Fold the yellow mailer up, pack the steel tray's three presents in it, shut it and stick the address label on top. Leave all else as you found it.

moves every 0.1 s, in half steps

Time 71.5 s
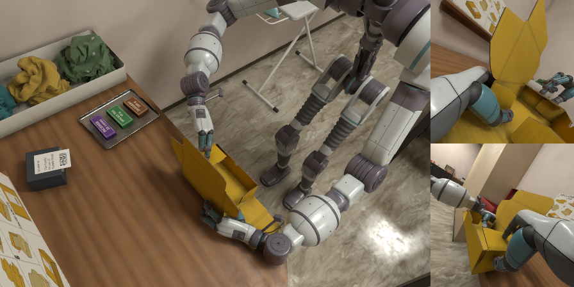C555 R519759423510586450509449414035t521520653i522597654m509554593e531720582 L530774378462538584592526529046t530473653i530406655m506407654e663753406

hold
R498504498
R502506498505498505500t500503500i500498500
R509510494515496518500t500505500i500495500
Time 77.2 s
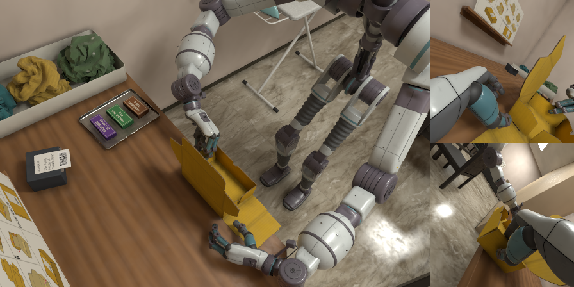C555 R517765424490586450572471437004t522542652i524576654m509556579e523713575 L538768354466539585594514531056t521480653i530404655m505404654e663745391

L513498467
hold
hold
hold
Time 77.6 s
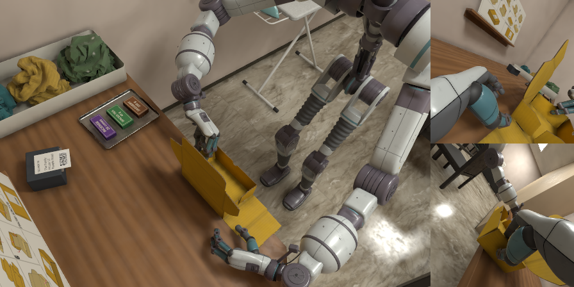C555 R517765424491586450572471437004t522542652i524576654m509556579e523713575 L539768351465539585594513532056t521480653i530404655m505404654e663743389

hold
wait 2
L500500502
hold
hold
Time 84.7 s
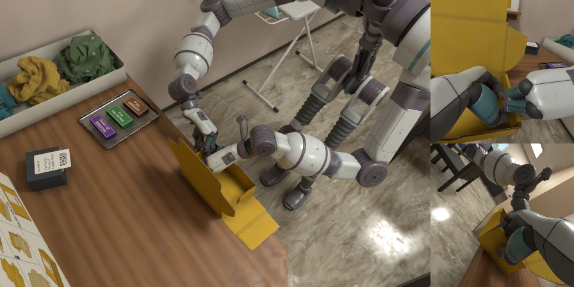C555 R517766425493585448572468439000t522546651i524571654m509556578e524714575 L519768419461582543569495572042t525475653i530414654m505411654e670758413

R505508495526514520500t502510497i501493498 L556464420500516500500t501513500i500488500m500490500
R504510497526516522500t502508498i501493498 L554450424500512500500t494503500
R502514500526516522500i501494498 L548434435t493498499
R500516500521514519500t503506498 L545430444502502502500e537470441
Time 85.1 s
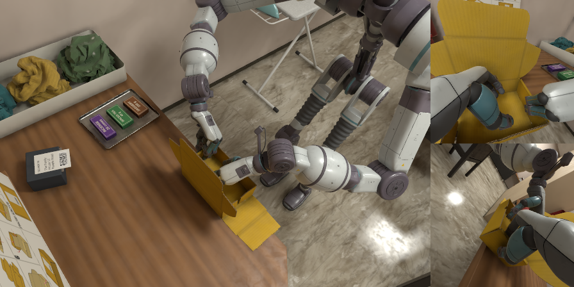C555 R517767425474590466568492427000t521548651i524573654m509556578e518707572 L531757403464581546575496566062t523484653i530402654m505402655e679751398

R498518500514508512500t503507498i501492497 L555448442505502507500t498498500e559474452
R498522500t503506499i501491498 L566472432506502513500
R498526502i501492498 L575496427509500519500
R496532503t500505499i501491498 L577510424512500520500
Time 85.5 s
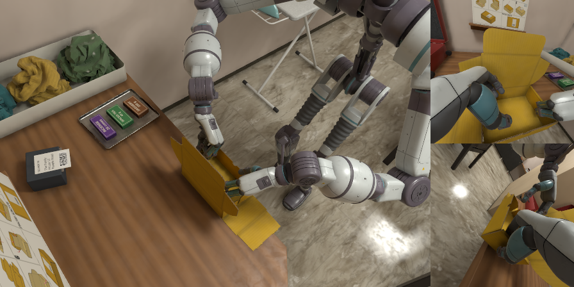C555 R517768425468591472565499424000t523548652i524573654m509556576e518708570 L544750390457576549576500565060t522482653i530402654m505401655e696746391

R496538503 L577518426512500522500
R497540505 L575518425512500522500
R497540505502500502500 L570526423516502524500
L568530422518502525500e576478506
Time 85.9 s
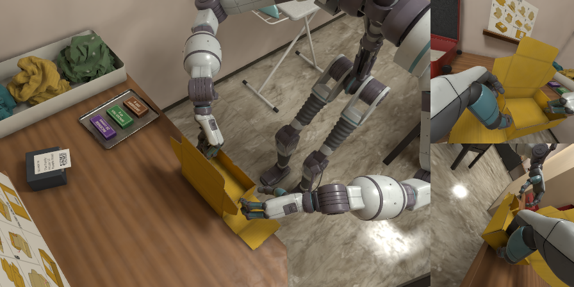C555 R517769425469591472565499424000t522547652i524572654m509556575e518708569 L560753375446563556576507565060t522482653i530402654m505401655e718740389

L566536420522502525500e545512539
L555532430522502523500e518528550
L530520459514500514500
Rt500506498
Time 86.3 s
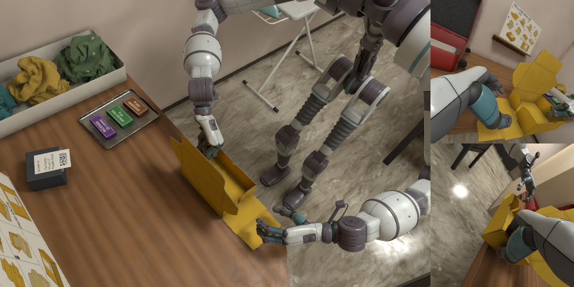C555 R517769425469591472565499424000t522546652i524571654m509556574e518708569 L572757361438546564575510565060t522482653i530402654m505401655e725743396

hold
hold
hold
hold
L491502497
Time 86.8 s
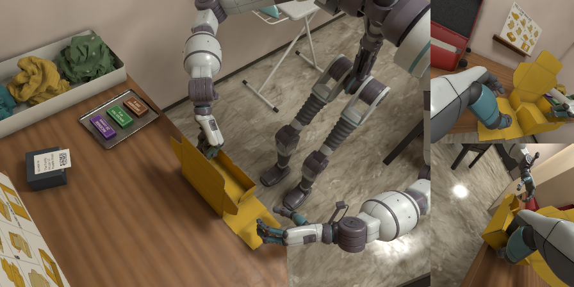C555 R517769425468591472565499424000t522546652i524571654m509556574e518708569 L572758361438546564575509566060t522482653i530402654m505401655e725743396

L489502498
hold
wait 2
Lt500501500i499499501m500501500
Lt500506501i498492502m500510497
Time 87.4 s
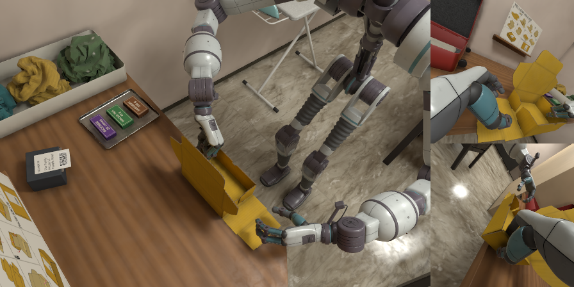C555 R517769425468591472565499424000t522546652i524571654m509556574e518708569 L571758361438546564575509566060t522482653i530402654m505402655e724743396

Lt500516501i496484502m501527481
Lt500523500i493475499m502537459
Lt500523498i493478497m503530447
Lt500516497m502515466
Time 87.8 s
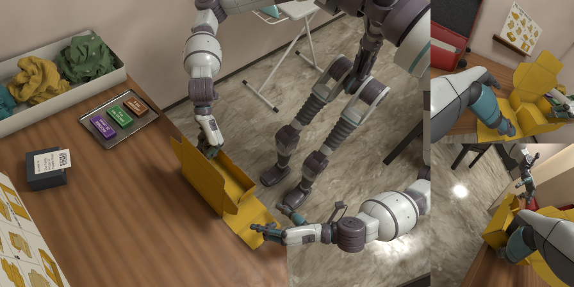C555 R517769425468591472565499424000t522546652i524571654m509556574e518708569 L571758361438546564575509566077t521506654i523375654m508442612e724743396

hold
Lm500501493
Li500499500
Rt500504499i501496499m500500503 L504506501t500493502i500509502
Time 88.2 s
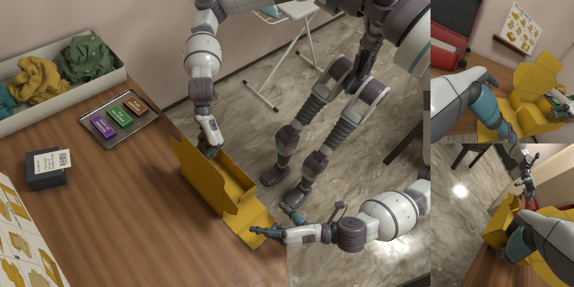C555 R517769425468591472565499424000t522546652i524571654m509556574e518708569 L571758361438546564575509566085t521514652i521370653m508446594e724743396

R497530505t500501500i500499500m500500501 L531516515505502503500t500489502i500513502
R497522505t500499500i500501500 L558528529507502505500t500487501i500514501
R498514502m500500501 L569532535507500507500t500489500i500511500
R500506502t500499500i500501500 L566530534504500510500t500491500i500510500
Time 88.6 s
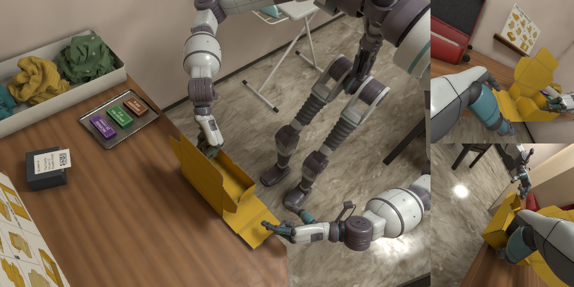C555 R517769425468591473565500424000t522545652i524573654m509556573e518708569 L581762366437542566575509566062t521499654i521387655m508446593e733744405

R502498500t500499500i500501500 L562538532492500515500t500491500i500510500
R502486500t500496500i499504500m500499503 L557544527483498519500t500490500i500510500
R505466503t500490500i499508500m500498509 L546546523475496520500t500490500i500510500
R507444505t500488500i499511500m500497510e489472510 L537542518471494521500t500490500i500505500
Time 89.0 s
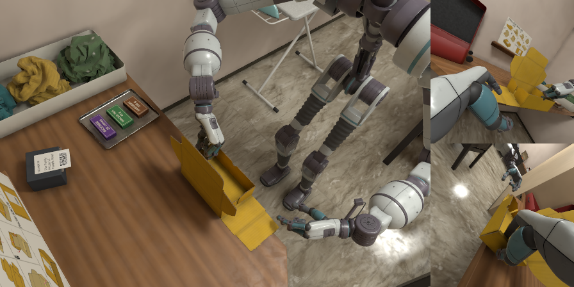C555 R517765425468591473565500424006t522540652i524577654m509555578e517707570 L593770372431540560571526565044t521488654i521401655m508446593e738750425

R507426507t500487501i499512500m500499512e485466509 L533542517471494521500t500501500i500501500
R509424494502500498500t500490501i499510500e483472493 L533546513471496519500t500494499i501509499m500500498
R519454458509500490500i499506500m500501506 L530558509472496517500t500500499i500502500m500500501
R522486423512500486500m500501504 L520570501476496516500t500496500m500500501
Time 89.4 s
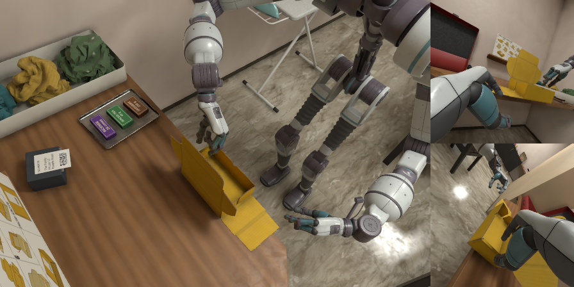C555 R520751423470592474565500424026t522526653i522590654m509554590e514702566 L600779374422541547563550559035t522482653i522407654m508446592e732757444

R520516414514500486500 L507582491488498510500
R512540425510500488500 L495576485496500503500
R502566453505500493500t500499500 L496544488t500499500
R494580477 L500514498t500499500
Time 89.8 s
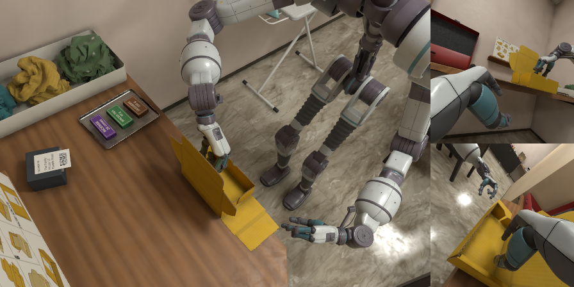C555 R523758407478596481566500425027t522525653i522591654m509555593e514708548 L600793371420540544560556557035t521481653i522404655m508446593e723761447

R492576491
R495562495
R498544498
R500532498
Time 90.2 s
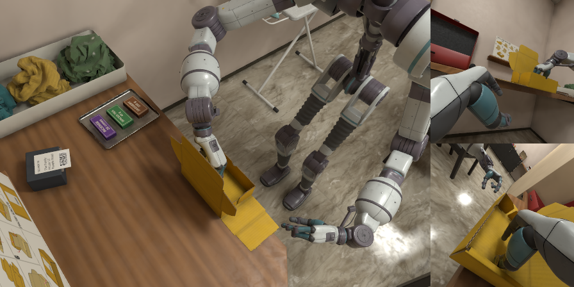C555 R522770406478596481566500425028t522525653i522591654m509555593e517713546 L600793372420541544560556557034t521480653i522404655m508446593e723761447

R500526500
R500526502
hold
R498526502t500501500
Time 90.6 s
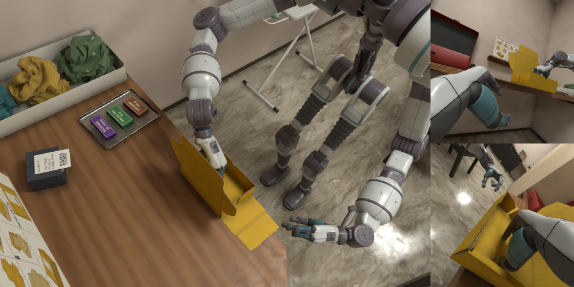C555 R522772406477595480565500424028t521524653i522590654m509555593e517714546 L601793372420541544560556557034t521480653i522404655m508446593e723761447

Ri500501501
hold
hold
Rt501502500i500502501
